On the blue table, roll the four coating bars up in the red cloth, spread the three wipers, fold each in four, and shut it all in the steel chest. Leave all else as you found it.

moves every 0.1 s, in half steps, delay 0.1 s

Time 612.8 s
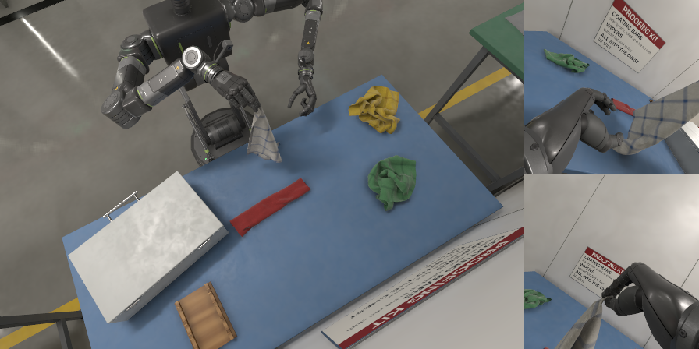C567 R488686384558570458548429448000t512537625i525544623m506550626r490543556l478541551e377698393 L522756428437531429425500566044t515483624i524424625m506424625r490459566l479460559e544724553

hold
hold
hold
hold
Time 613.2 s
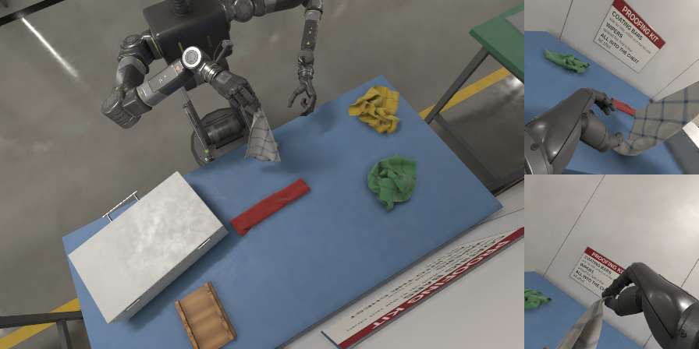C567 R488686384558570458548429448000t512537625i525544623m506550626r490543556l478541551e377698393 L522756428437531429425500566044t515483624i524424625m506424625r490459566l479460559e544724553

hold
hold
hold
hold
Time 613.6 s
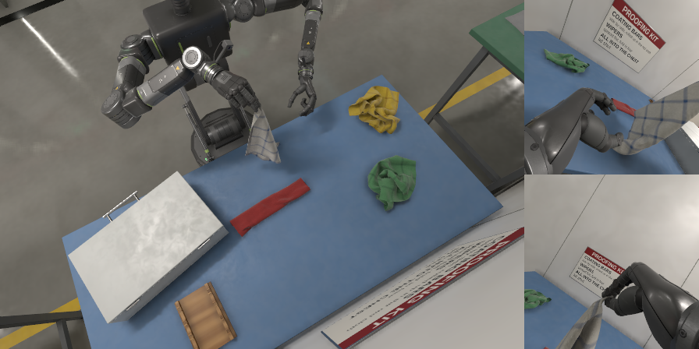C567 R488686384558570458548429448000t512537625i525544623m506550626r490543556l478541551e377698393 L522756428437531429425500566044t515483624i524424625m506424625r490459566l479460559e544724553

hold
hold
hold
hold
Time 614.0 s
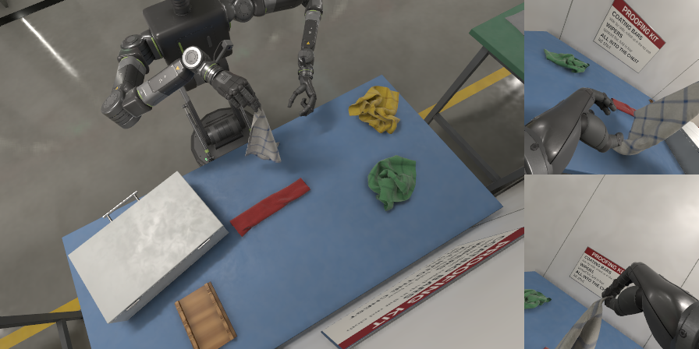C567 R488686384558570458548429448000t512537625i525544623m506550626r490543556l478541551e377698393 L522756428437531429425500566044t515483624i524424625m506424625r490459566l479460559e544724553

hold
hold
hold
R491496495499512502500 L480496496500496500500
R485496490499524502500 L463496491500492500500
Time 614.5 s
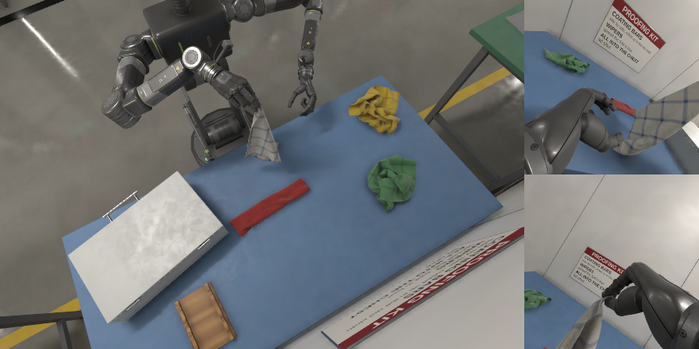C567 R488686384558570458548429448000t512537625i525544623m506550626r490543556l478541551e377697393 L522756428437531429425500566044t515483624i524424625m506424625r490459566l479460559e544725553

R485496487499530502500 L451498489500490500500e500530487
R483498486499530502500 L451498489500490500500e499538486
R485496484499530502500 L453500491500490500500
R485496484499530502500 L453496491500490500500
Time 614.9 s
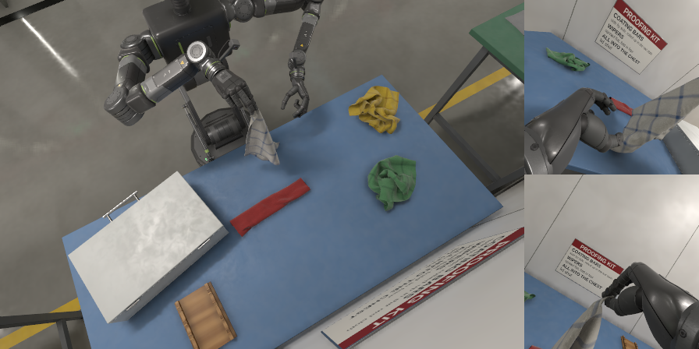C567 R484686380547570446537429440000t512537625i524544623m506550626r490543556l478541551e382694394 L514756426442531424421500561044t515483624i524424625m506424625r490459566l479460559e544731550

R485498484500530503500 L451498489500490500500
R483498486500530503500 L451496489500490500500
R485496484499530502500 L452496488500490500500
R485496484499530502500e528480514 L454498489500490500500
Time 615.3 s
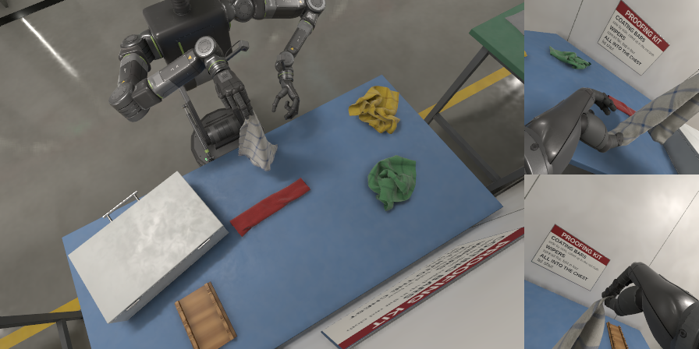C567 R481686377533571438525430433000t513537625i524544623m506549626r490543556l478541551e388691396 L504756424448531420416500555044t515483624i524424625m506424625r490459566l479460559e543740543

R485498484499530502500e529480515 L453498491500490500500
R485496484499530502500 L453498491500490500500
R486498485499530502500 L452496488500490500500
R485496484499530502500 L452496488500490500500
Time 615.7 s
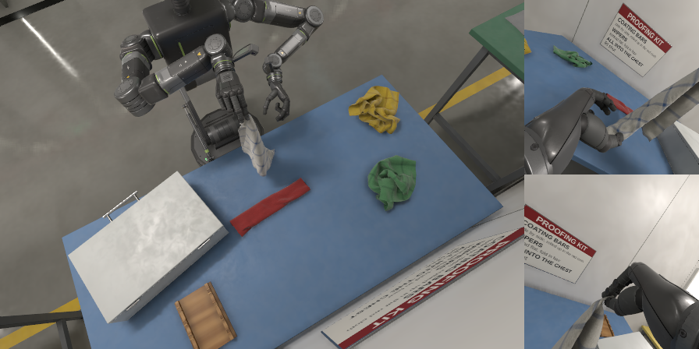C567 R478686373519571432511429430000t513537625i524544623m506549626r490543556l478541551e394688399 L496756421454531417413499548044t515483624i524424625m506424625r490459566l479460559e540751534

R487498484500530503500 L454494486500490500500e479550442
R487496484500530503500 L456492483498490499500
R489498485500530503500 L458492482497490500500
R489498485499530502500 L458492482499490502500
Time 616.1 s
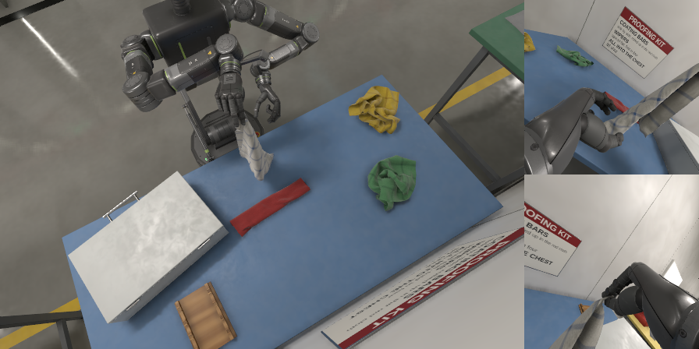C567 R476686369503571429497429429000t513537625i524544623m506549626r490543556l478541551e401687403 L487755418460530413409500542044t515483624i524424625m506424625r490459566l479460559e535762522

R491498487499530502500e536488523 L458490482499490502500
R489498485500530503500e528464532 L458490482497490500500
R489496485502530501500e528450540 L458490482497490500500
R486496485502532501500e530454545 L458490482497490500500
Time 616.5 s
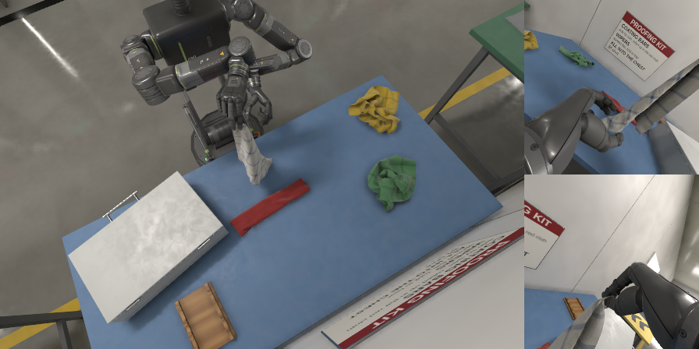C567 R474686366486571431483429431000t513537625i524544623m506549626r490543556l478541551e407681409 L479754414466529410406500535044t515483624i524424625m506424625r490459566l479460559e526771510

R488496487500530500500e537468543 L458490482498490499500
R487498484500530503500e538480541 L458490482498490499500
R489496482500530503500e544492541 L458490482497488500500
R489496482500530500500e547502541 L458490482497488500500
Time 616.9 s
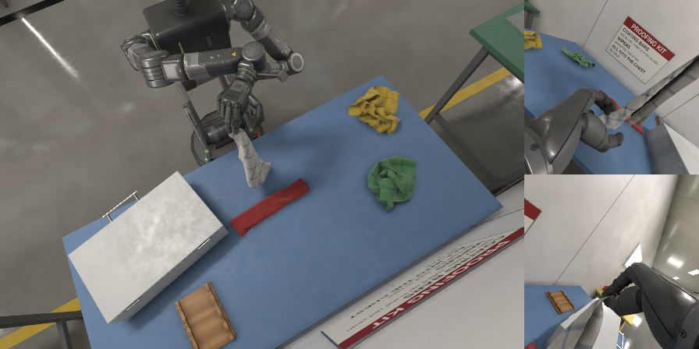C567 R471686362470571436470429436000t513537625i525544624m506549626r490543556l478541551e415676417 L471752410473527408404500528044t515483624i524424625m506424625r490459566l479460559e516776498

R489498485500528500500e552514537 L458490482499490502500
R491496487500526503500 L461488484499492502500
R492498493500518503500 L474494491499494502500
hold
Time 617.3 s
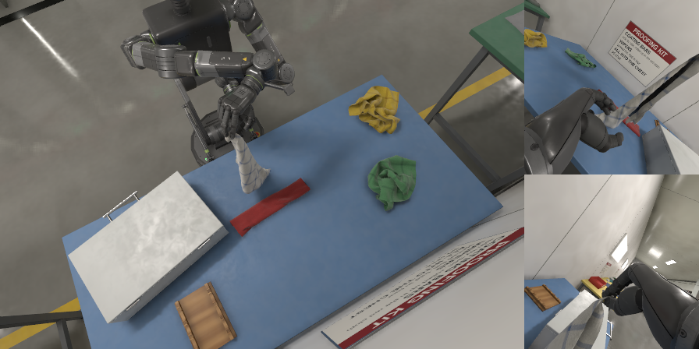C567 R469686359457570443459429443000t513537625i525544624m506548626r490543556l478541551e425680424 L464750406479526406402499522044t515483624i524424625m506424625r490459566l479460559e506779490

hold
hold
hold
hold
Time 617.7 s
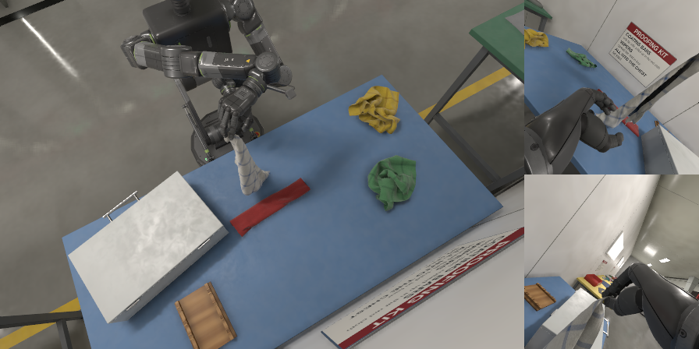C567 R469686359456570444458429444000t513537625i525544624m506548626r490543556l478541551e425680424 L463750406480526406402499521044t515483624i524424625m506424625r490459566l479460559e506779490

R497498500
hold
hold
hold
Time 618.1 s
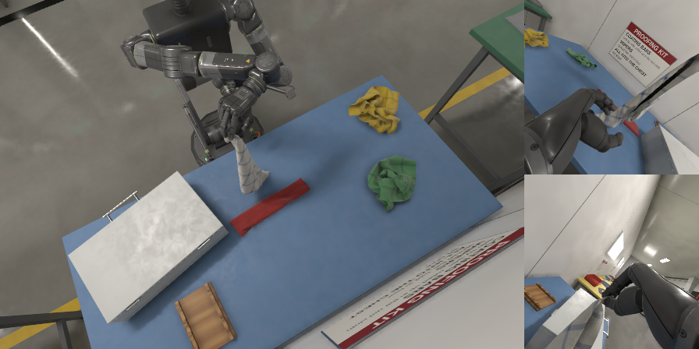C567 R469686359456570444458429444000t513537625i525544624m506548626r490543556l478541551e425680424 L464751406480526406402499521044t515483624i524424625m506424625r490459566l479460559e506779490

hold
hold
hold
hold
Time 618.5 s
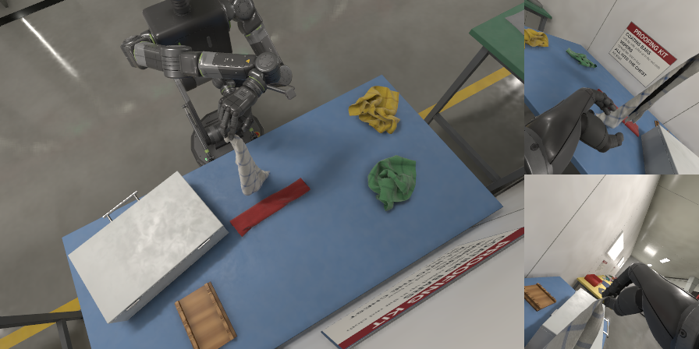C567 R469686359456570444458429444000t513537625i525544624m506548626r490543556l478541551e425680424 L463751406480526406402499521044t515483624i524424625m506424625r490459566l479460559e506779490

hold
hold
hold
hold
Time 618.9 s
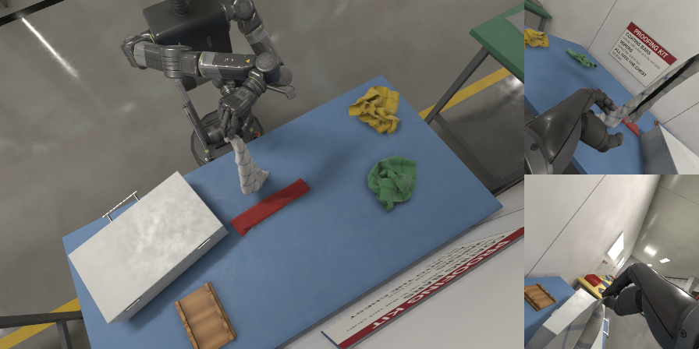C567 R469686359456570444458429444000t513537625i525544624m506548626r490543556l478541551e425680424 L464751406480526406402499521044t515483624i524424625m506424625r490459566l479460559e506779490

hold
hold
hold
hold
L497510485496490499500t500497500i500503500m500503500e488500490
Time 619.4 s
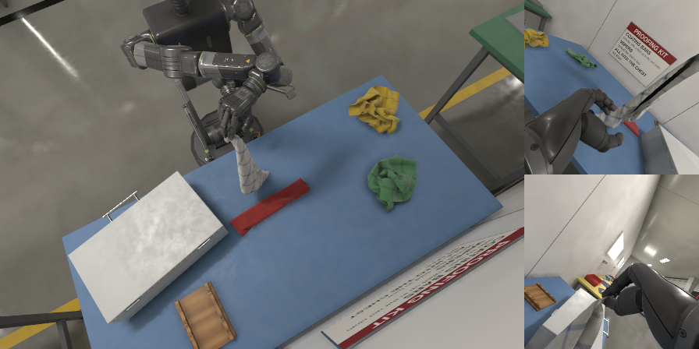C567 R469686359456570444458429444000t513537625i525544624m506548626r490543556l478541551e425680424 L464751406480526406402499521044t515483624i524424625m506424625r490459566l479460559e506779490

L499522467491478498500t500495500i500505500m500505500e470506480
L497530458490472499500i500505500e456510475
L497530458490472499500t500496500i500505500m500505500e453510475
R496496502 L497530458490472499500t500497500e450508475
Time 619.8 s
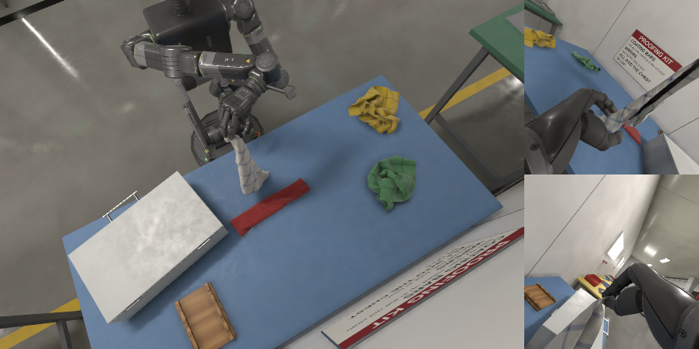C567 R469686359456570444458429444000t513537625i525544624m506548626r490543556l478541551e425680424 L464755399494521402400500506035t515478624i524429625m506428625r490459566l479460559e498780485

L498528459490472499500t500497500e442510482
L498528459490472499500t500495499i500503499m500502499e440508480
L497528461490474499500t500499500i500501500m500501500e446500474
L497528461492474501500t500498500i500502500m500502500e456488462
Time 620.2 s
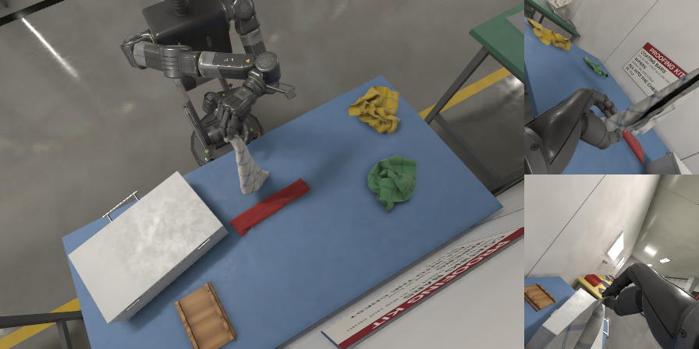C567 R469686359457570444458429444000t513537625i525544624m506548626r490543556l478541551e425680424 L465761390513514402401501486027t515474624i524433625m506432625r490459566l479460559e487781480

L500522460492474501500t500493499i499504499m500504499r500500498l500500498e467476453
L503514463493480499500t500501500i500499500m500499500r500500501l500501501e480470453
L505508467496486499500r500500501e491468458
L506504468498490499500e496466462
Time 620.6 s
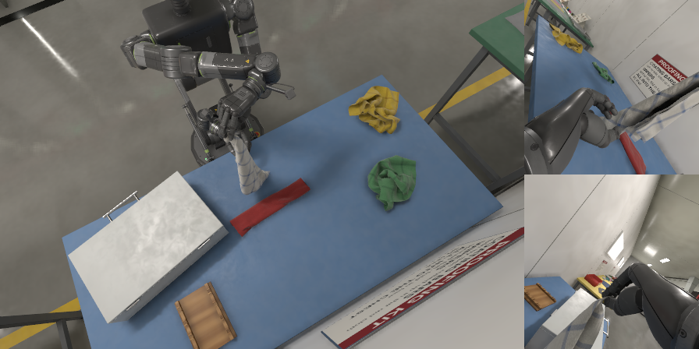C567 R469686359457570444458429444000t513537625i525544624m506548626r490543556l478541551e425680424 L466766382529508405404500471023t515472624i523434625m506433625r490460566l478461559e482776471

L508500470500490500500e494466464
L508498470498490499500
L505498470498492499500e470488482
L505500470498492499500e458498493
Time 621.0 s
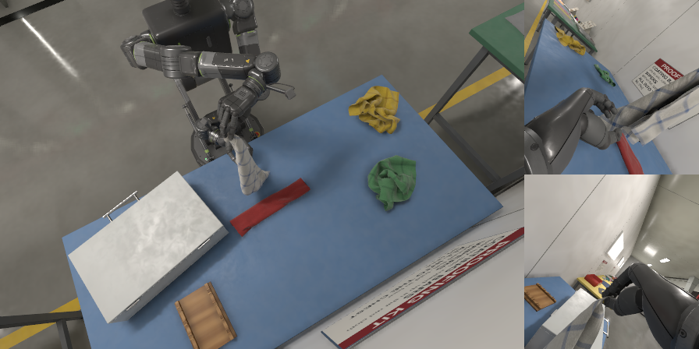C567 R469686359457570444458429444000t513537625i525544624m506548626r490543556l478541551e425680424 L468766375536506407407500464028t515475624i524432625m506432625r490460566l478461560e478771465

L505500473497492500500e453504496
L504500483e467504498
L501500496500498500500
L500498503
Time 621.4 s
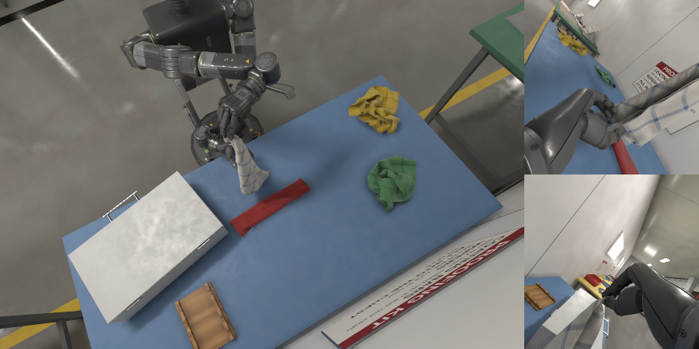C567 R468686359457570444458429444000t513537625i525544624m506548626r490543556l478541551e425680424 L469766370540505409408500460028t515475624i524432625m506432625r490460566l478461560e472771465

hold
hold
hold
hold
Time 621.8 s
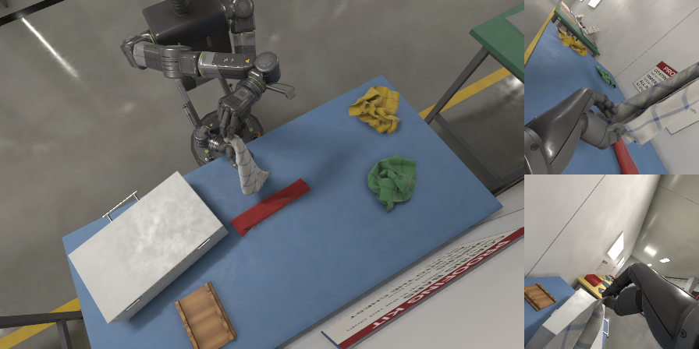C567 R469686359457570444458429444000t513537625i525544624m506548626r490543556l478541551e425680424 L469766371540505409409500460028t515475624i524432625m506432625r490460566l478461560e472771465

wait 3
L500498503i500501500m500501500
Lt500496500i500505500m500504500
hold
Li500505500m500504500
Lt500497500i500505500m500504500
Li500505500m500504500
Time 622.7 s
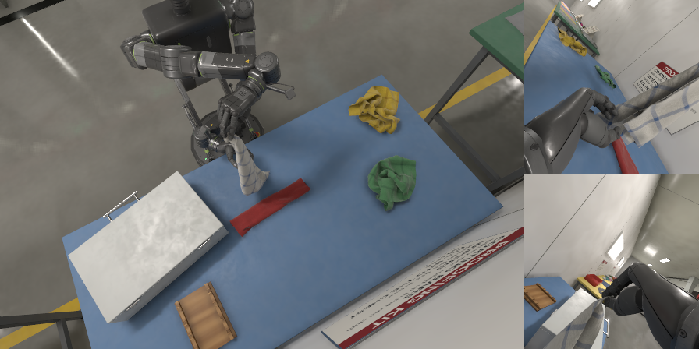C567 R469686359457570444458429444000t513537625i525544624m506548626r490543556l478541551e425680424 L469766371540505409409500460019t515471624i524438625m506436625r490460566l478461560e472771465

Lt500497500i500505500m500504500
Lt500497500i500505500m500504500
Lt500497500i500505500m500504500
Lt499497500i500505500m500504500
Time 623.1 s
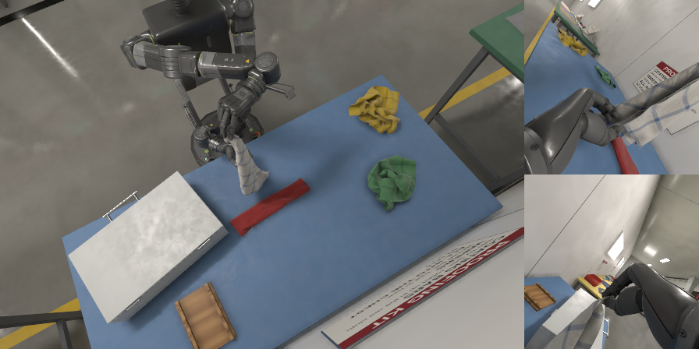C567 R469686359457570444458429444000t513537625i525544624m506548626r490543556l478541551e425680424 L469766371540505409409500460010t516468624i524444626m506441625r490460566l478461560e472771465

Lt499497501i500505500m500504501
Lt500497500m500504500
Lt500496500m500505500
Lt500495500i500505499m500506500
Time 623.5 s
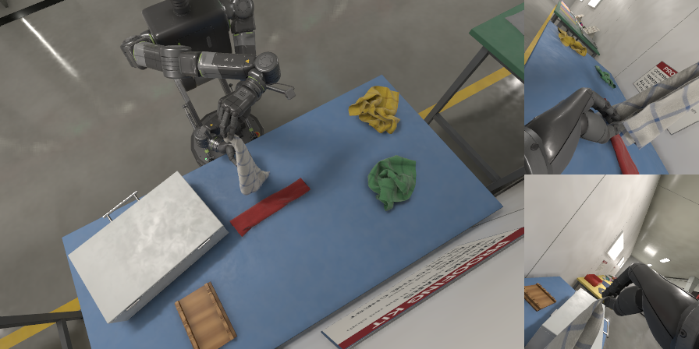C567 R469686359457570444458429444000t513537625i525544624m506548626r490543556l478541551e425680424 L469766371540505409409500460001t515464624i524449626m506447625r490460566l478461560e472771465

Lt500495500
Lt500495500m500505500
Lm500502499
Lt502487496i497506498m500506496r500500499l501499499
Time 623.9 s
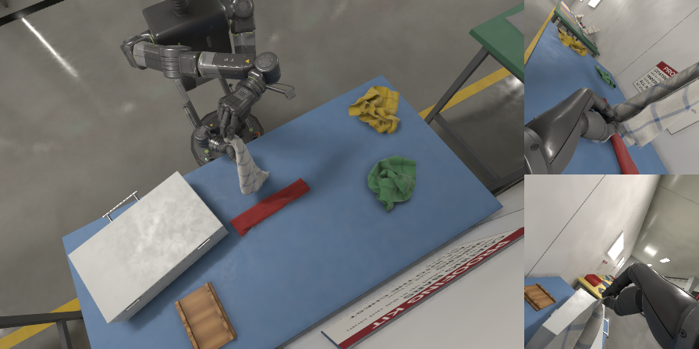C567 R469686359457570444458429444000t513537625i525544624m506548626r490543556l478541551e425680424 L469766371540505409409500460000t514463626i525452625m506451627r490460566l478461560e472771465

Lt503476491i496510496m499511493r500500497l501500497
Lt504468485i494515493m498515491l501500497
Lr500500497l501500497
L500496500r500500497l501500497
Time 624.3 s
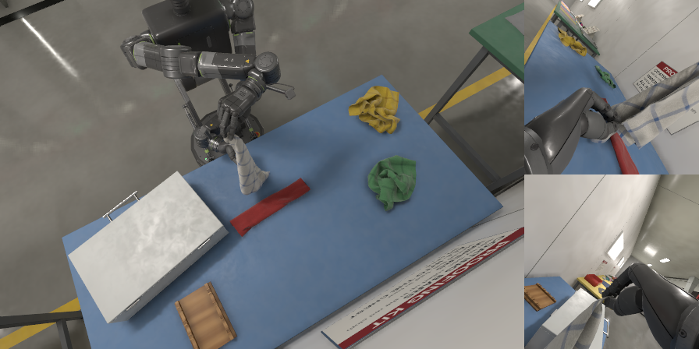C567 R469686359457570444458429444000t513537625i525544624m506548626r490543556l478541551e425680424 L469766371540505409409500460000t514460625i524453625m507452626r490460563l479461557e472771465

Lr500500497
Lr500500497l500500498
Li495513494r500500497l500500498
Ll500499498
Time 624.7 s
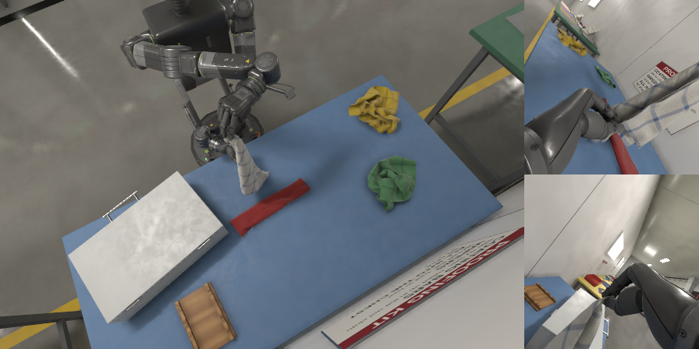C567 R469686359457570444458429444000t513537625i525544624m506548626r490543556l478541551e425680424 L469766371540505409409500460000t513459624i524453625m506452626r490460559l479461554e472771465

L499498502r500499498l500499498
Li496514493
Lr499499498l500499499
Lr499499499
Ll500499499
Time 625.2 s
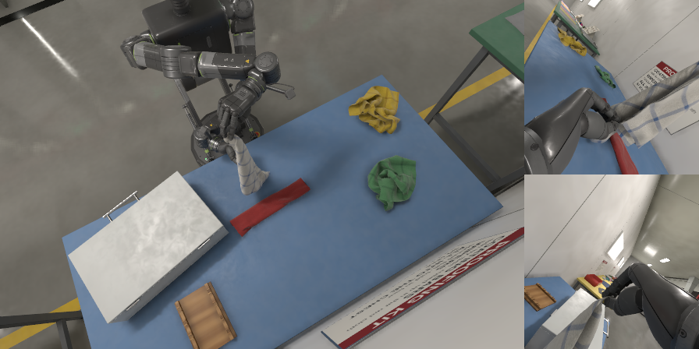C567 R469686359457570444458429444000t513537625i525544624m506548626r490543556l478541551e425680424 L469766370540505409409500460000t513459624i523453625m506452626r490459557l479459552e472771465

L499498502r500498499l500499499
L499496502
L505494512504506501500
L515490529507516504500e565510519
L523488541510522504500e591508526
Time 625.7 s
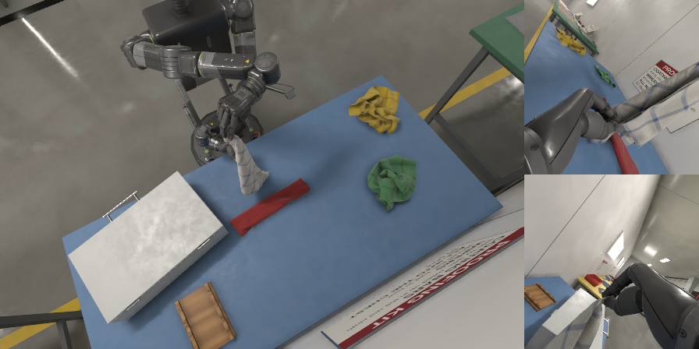C567 R468686359457570444458429444000t513537625i525544624m506548626r490543556l478541551e425680424 L470766373536508407407500464000t513459624i523453625m506452626r490457556l478458551e477773467

L524486542510524504500e582512534
L523490541511522502500e560524547
L521488540511522502500e550524549
L512490529507516501500
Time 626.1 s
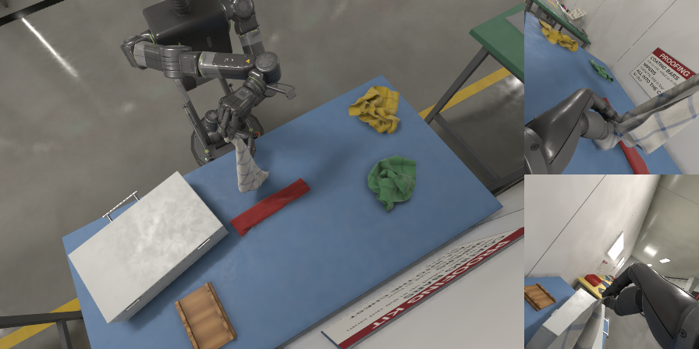C567 R469686359457570444458429444000t513537625i525544624m506548626r490543556l478541551e425680424 L474764381520516403402500480000t513459624i523453625m506452626r490457556l478458551e491776475

hold
L499498502
hold
hold
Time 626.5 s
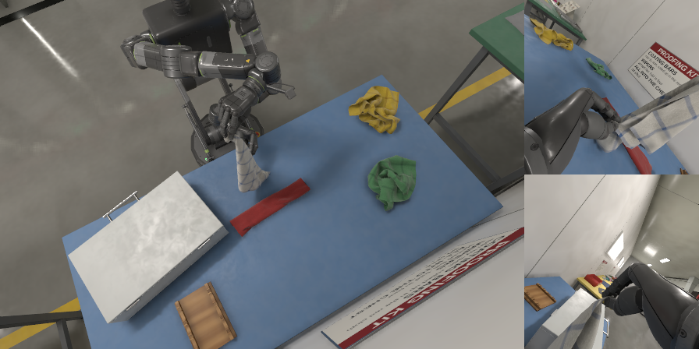C567 R469686359457570444458429444000t513537625i525544624m506548626r490543556l478541551e425680424 L475764382517518403401500483000t513459624i523452625m506452626r490457556l478458551e493777477

hold
hold
hold
hold
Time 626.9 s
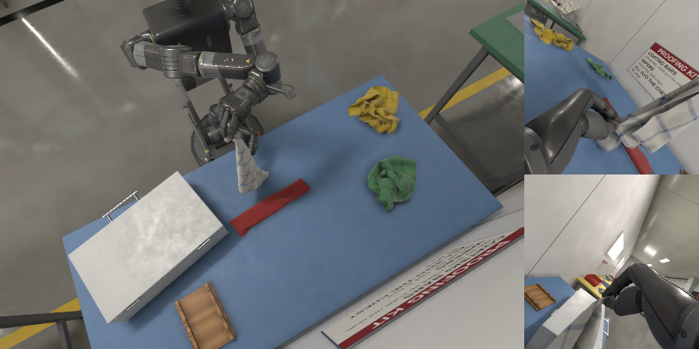C567 R469686359457570444458429444000t513537625i525544624m506548626r490543556l478541551e425680424 L475763382517517403401500483000t513459624i523452625m506452626r490457556l478458551e493777477

hold
hold
hold
hold
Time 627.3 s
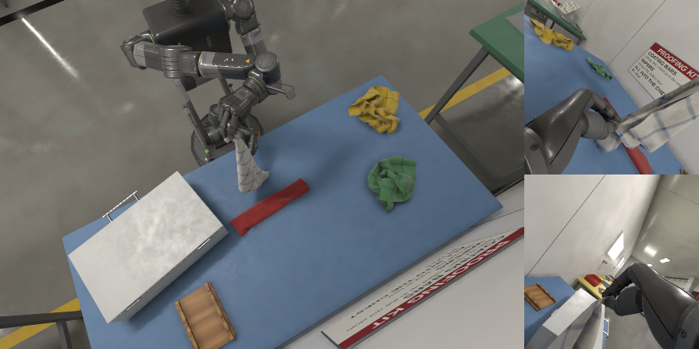C567 R469686359457570444458429444000t513537625i525544624m506548626r490543556l478541551e425680424 L475763382517517403402500483000t513459624i523452625m506452626r490457556l478458551e493777477

hold
hold
hold
hold
hold
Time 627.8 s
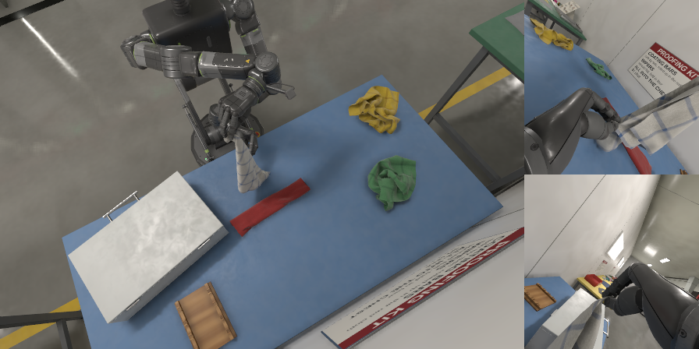C567 R469686359457570444458429444000t513537625i525544624m506548626r490543556l478541551e425680424 L475763382517517403401500483000t513459624i523452625m506452626r490457556l478458551e493777477

hold
hold
hold
hold
